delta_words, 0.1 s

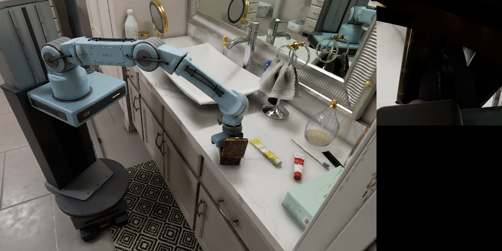R 184 627 654, 8 98 -16, -86 -1 -51, 14. Base. Camera 1489, 3 62 79, 100 -4 0

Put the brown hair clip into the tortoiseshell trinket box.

R down 1 close 2 B500500500
